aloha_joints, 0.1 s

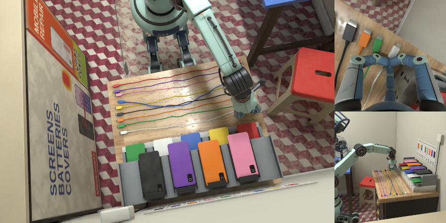R joints -18 29 63 10 61 13, 618 242 20, 17 28 -95, 99 -2 17, 0, tips 0 -11 131, 8 3 130, -5 2 132. Torso joints 60. Base. Camera 867 -41 1054, -28 -2 -96, 17 98 -7
[-0.310, 0.510, 1.101, 0.173, 1.064, 0.225, 0.00, 0.000, -0.011, 0.131, 0.008, 0.003, 0.130, -0.005, 0.002, 0.132, 0.060, 0.000, 0.000, 0.000]

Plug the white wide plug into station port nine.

[-0.313, 0.485, 1.134, 0.177, 1.061, 0.207, 0.00, 0.000, -0.009, 0.130, 0.002, 0.002, 0.128, 0.002, -0.001, 0.127, 0.060, 0.000, 0.000, 0.000]
